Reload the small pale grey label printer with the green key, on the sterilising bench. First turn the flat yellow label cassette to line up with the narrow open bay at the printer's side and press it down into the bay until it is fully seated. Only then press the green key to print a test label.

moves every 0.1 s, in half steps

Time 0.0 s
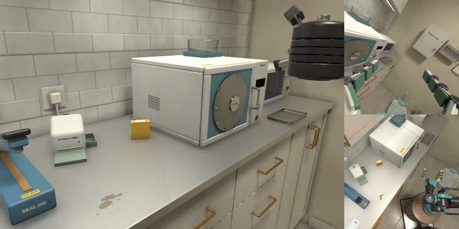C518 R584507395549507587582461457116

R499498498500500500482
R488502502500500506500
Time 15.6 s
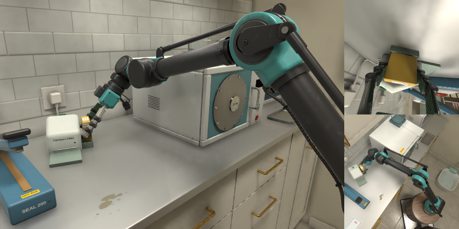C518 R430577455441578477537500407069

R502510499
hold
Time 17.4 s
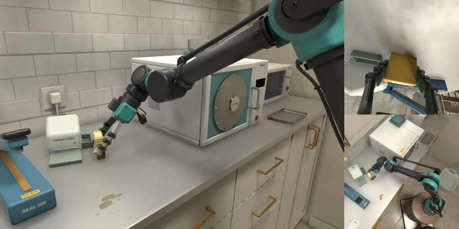C518 R446582433441577477535499406069

hold
hold
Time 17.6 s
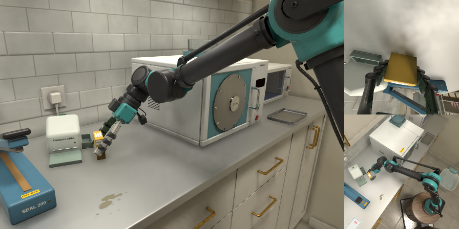C518 R446582433441577477535500406069

hold
hold
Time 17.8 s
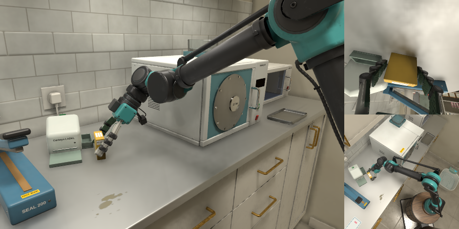C518 R446583433441578477535500406086

hold
hold
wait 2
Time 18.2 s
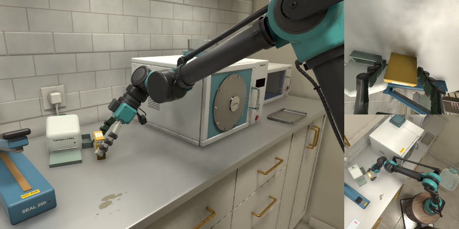C518 R446583433441578477535499406087

R504494499502500495500
R504492499506500487500
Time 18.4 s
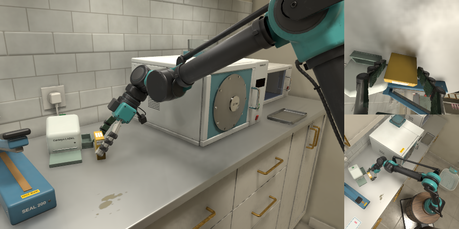C518 R447582433442579478535499406087

R506488498508500480500
R506486500510500475500
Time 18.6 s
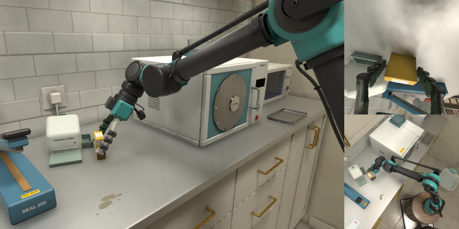C518 R447581433450585481535500406087

R506486500510502475500
R506488500509502478500
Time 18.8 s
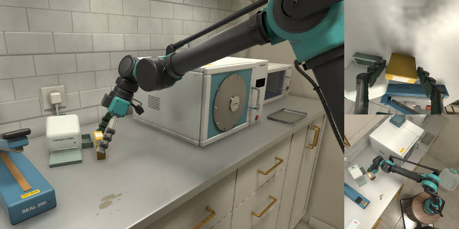C518 R447581433456588483535500406087

R506490498507500483500
R506494498504500488500
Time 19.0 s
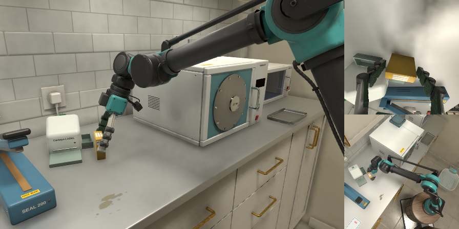C518 R448580433464592486535499406087

R504494499
R502496499502500499500
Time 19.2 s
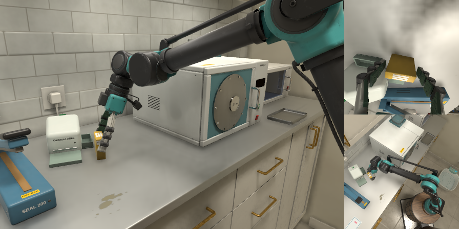C518 R448579433465593487535500406087

hold
R501496497500500500468
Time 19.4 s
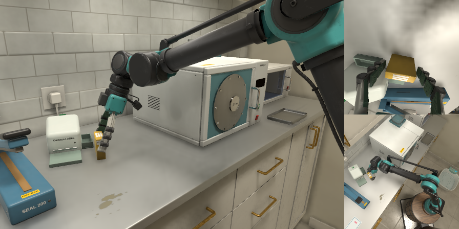C518 R448580433465593487535500406087

R501496497
hold
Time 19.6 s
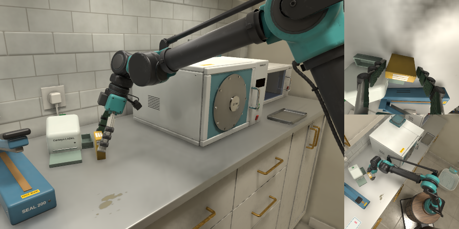C518 R448579433465593487535500406085

hold
hold
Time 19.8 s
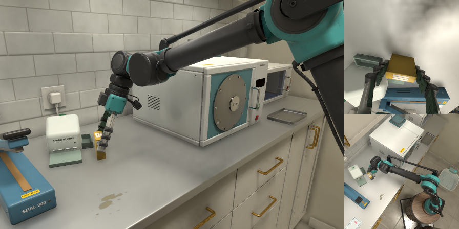C518 R448579433465593487535500406069

hold
hold
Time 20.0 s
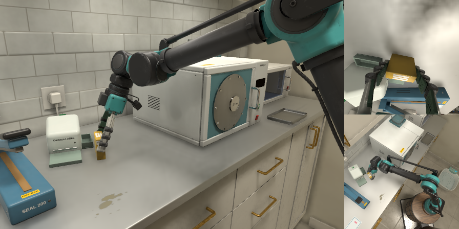C518 R448579433465593487535500406069

hold
R499476498
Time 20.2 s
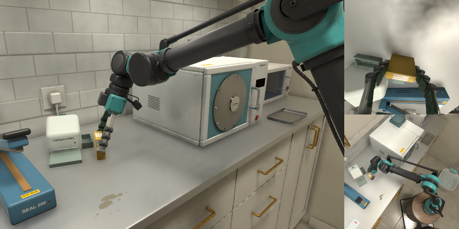C518 R448579433465593487535500406069

R496454501
R484448521
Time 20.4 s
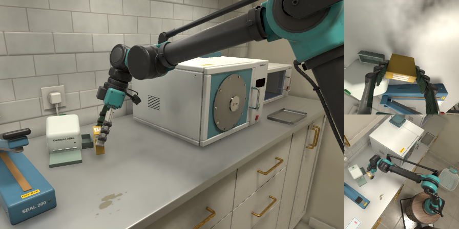C518 R448575433465593487535500406069

R469458543
R454476561
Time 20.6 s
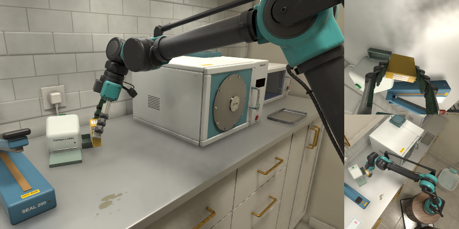C518 R443570440466593487535499406069

R450490569501498502500
R453498566
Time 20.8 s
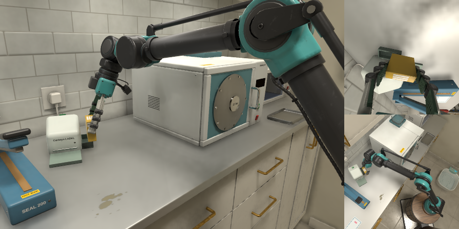C518 R437570447466593486536499407069

R463498556
R474498539
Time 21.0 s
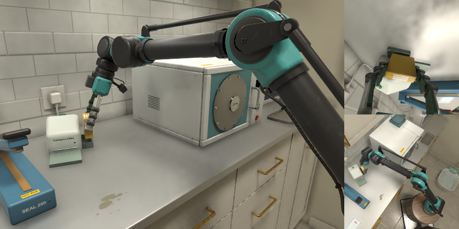C518 R434570452466593486536499407069

R485498522
R494496508
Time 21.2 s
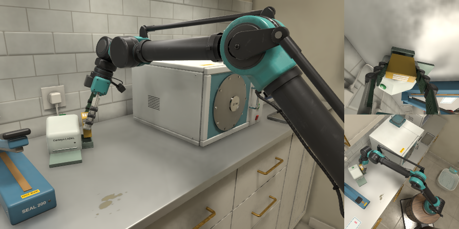C518 R432570455465593486536500407069

hold
R501496497
hold
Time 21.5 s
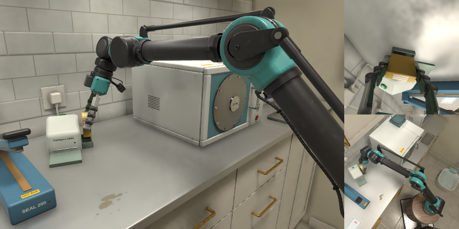C518 R432570455465593487536500407069

hold
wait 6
R499498498500498500500
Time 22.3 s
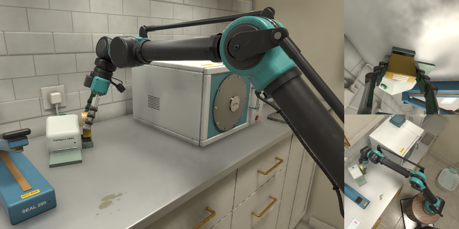C518 R431570455465593487536500407069

R497504497
R497510497
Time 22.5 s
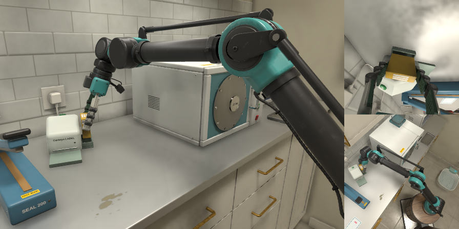C518 R431571455465593486536500407069

R499512498
R501514497
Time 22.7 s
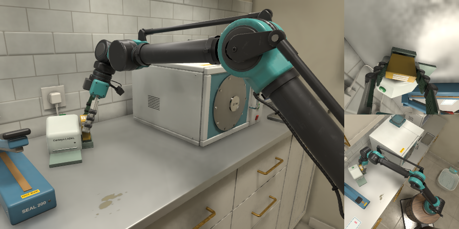C518 R431573455465593486536500407069

R503516497
R504518499
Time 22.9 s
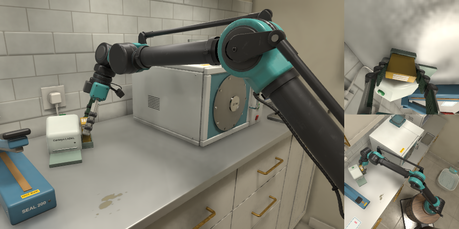C518 R431575455465593486536500407069

R502516499
R502516499
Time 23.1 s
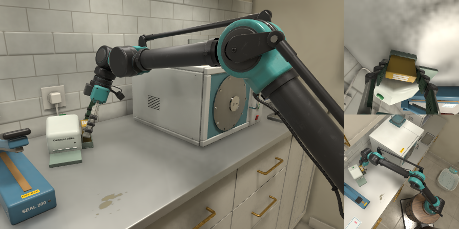C518 R431577455465593486536500407069

R501514497
hold
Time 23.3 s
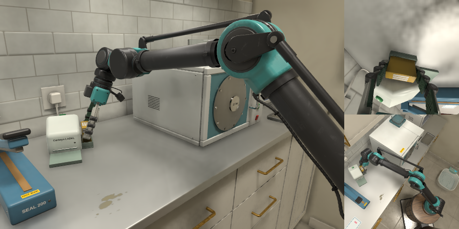C518 R431578455465593486536500407069

hold
R501504497500500500516
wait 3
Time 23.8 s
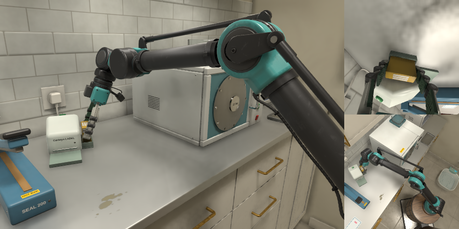C518 R431579455465593486536500407070

hold
hold
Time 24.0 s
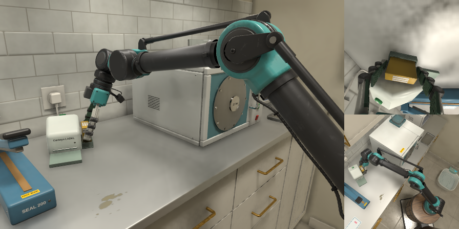C518 R431580455465593486536500407085

hold
hold
R502496499
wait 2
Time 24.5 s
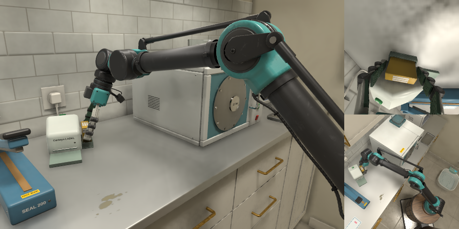C518 R431580455465593486536500407085

hold
R509468501500502500500
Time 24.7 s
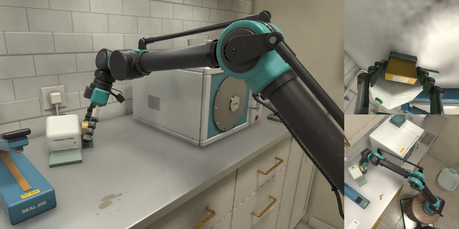C518 R431579455465593486536500407085

R514440503498508501500
R512416504496516501500
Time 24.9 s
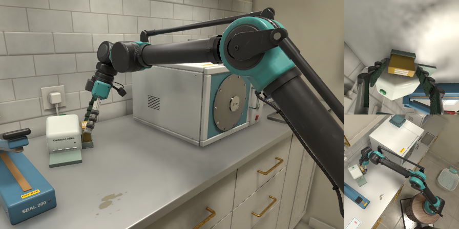C518 R432574455465593486534499406085

R504406505496522501460
R489410504494528502460
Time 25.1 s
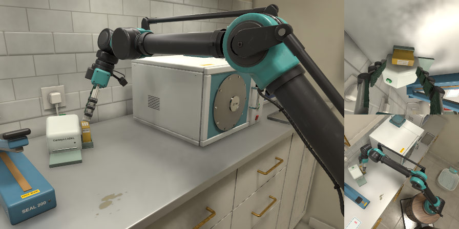C518 R432564456464592488526497404085

R476424504492534503460
R463448505491536503500
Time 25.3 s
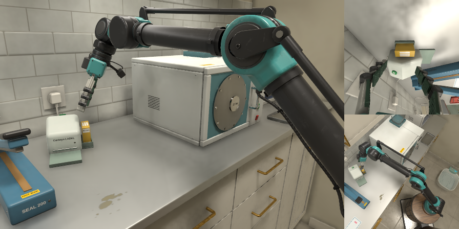C518 R430556457462592490514495401081

R457470505491538503460
R451490507492538503460
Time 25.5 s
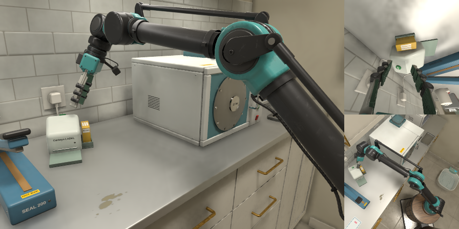C518 R424552458460591492497490401049

R450500509493538505460
R450504507493536505460
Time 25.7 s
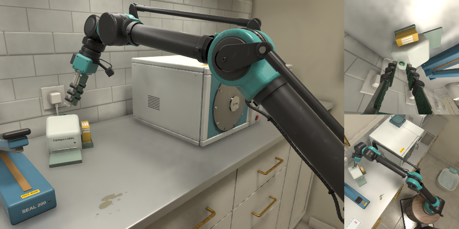C518 R418553459458591496483487402020

R451504507492536503472
R457508505492536503500
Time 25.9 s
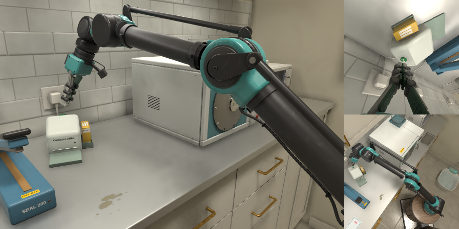C518 R413554460457590499470484406000

R467512503493536505500
R484514497493530505500
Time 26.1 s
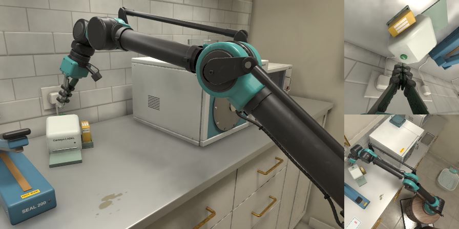C518 R409556460456590502458481411000

R500516494494522502500
R506516492498512501500
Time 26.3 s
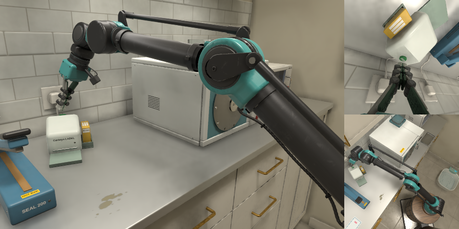C518 R410558460456590503452479415000

R505516490
R506518492
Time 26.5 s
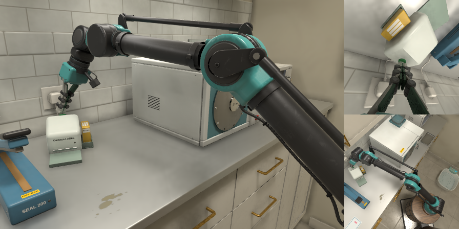C518 R410560459455589504451479415000

R506516492
R504512494
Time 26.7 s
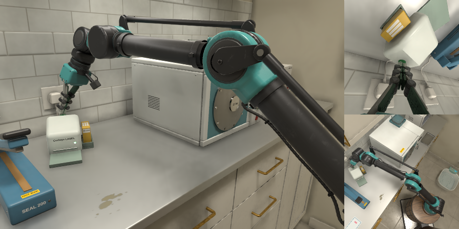C518 R410561458455589504451479415000

hold
hold
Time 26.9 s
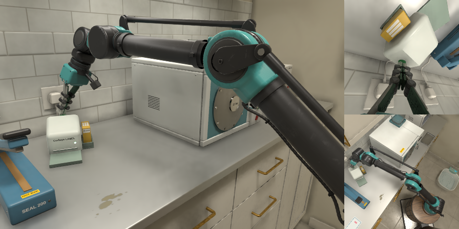C518 R410561458455589504451479415000

R501490497
R503466497499500498540
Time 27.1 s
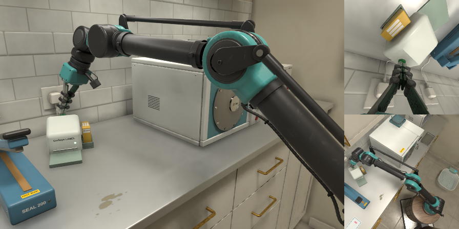C518 R410559458456589504451479415000

R511436490503500497540
R526420482508502497540
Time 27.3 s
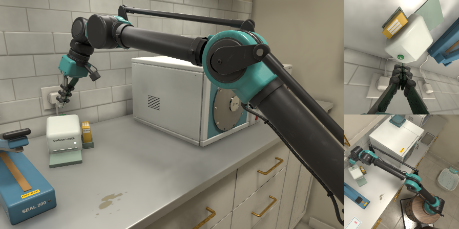C518 R412552457457590505451481415000

R540422471509504495540
R553430464513506493540
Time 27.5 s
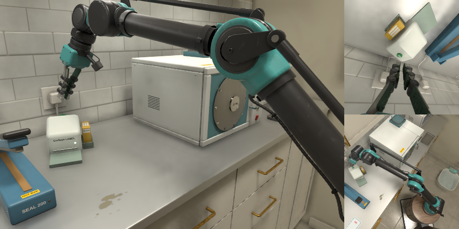C518 R417544454459591509449485415015

R554438461514508493540
R551446465513506493540
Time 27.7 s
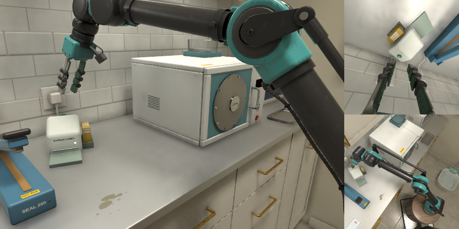C518 R422538450462591515446491416040

R540460475509504495540
R526474482507504495540
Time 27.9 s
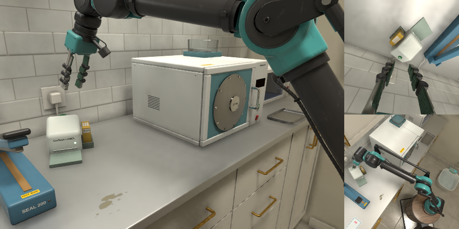C518 R426535448463591518445495417043

R514486491503502497540
R505492496500500500540
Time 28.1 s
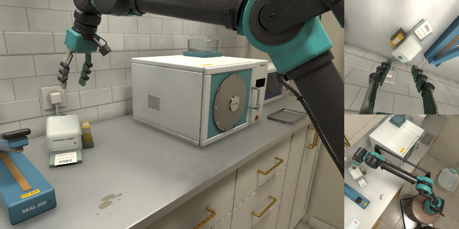C518 R427534447464591519444496417059

R502496499500500500540
R501498497500500500540
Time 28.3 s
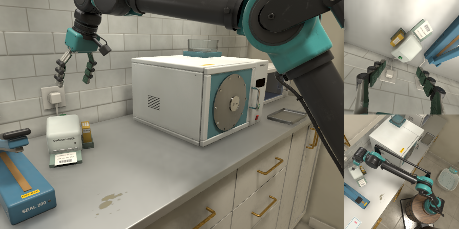C518 R427534447464591519444496417093

R501498497500500500530
hold
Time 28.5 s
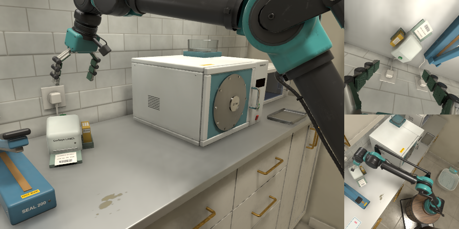C518 R427534447464591519444496417116

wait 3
R504496499
hold
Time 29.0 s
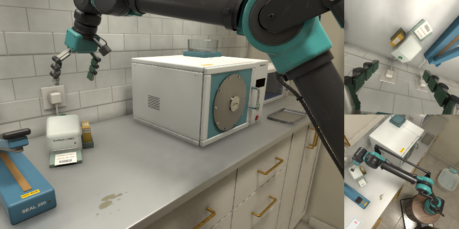C518 R427534447464591519444496417116

hold
hold
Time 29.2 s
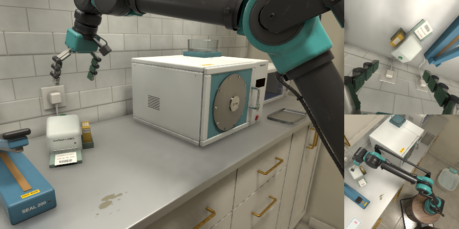C518 R427534447464591519444496417116

hold
hold
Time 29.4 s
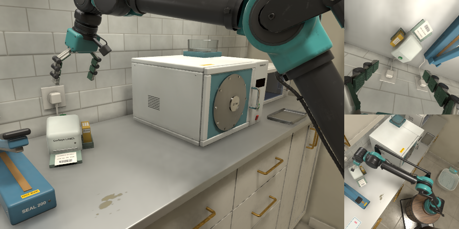C518 R427534447464591519444496417116

hold
hold
